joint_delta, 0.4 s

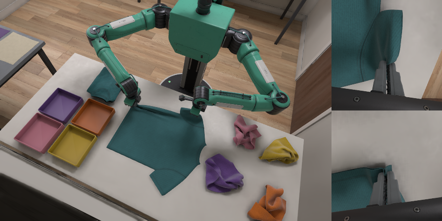R joints 88 40 -96 100 -86 88 -30, 564 -180 31, -13 -1 -99, -99 0 13, 3. L joints 82 44 -83 116 93 -96 -18, 485 171 70, -13 -1 -99, -99 -1 13, 3. Torso joints 511. Base. Camera 1080 212 1049, -47 -18 -86, -41 91 4

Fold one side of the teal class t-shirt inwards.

R503478508441555542464498 L524456516379560443436497 B500500500
